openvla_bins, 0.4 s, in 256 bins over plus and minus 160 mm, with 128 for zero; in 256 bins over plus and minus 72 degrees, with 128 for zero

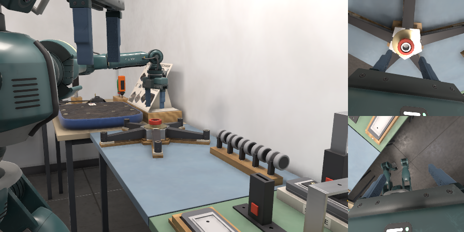R -113 -93 488, -1 98 20, -14 20 -97, 110. L -84 -49 1390, -1 98 19, 78 13 -61, 70. Base. Camera 391, 1 -98 -20

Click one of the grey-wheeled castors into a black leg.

128 128 128 128 128 128 255 128 128 128 128 128 128 162 133 136 128
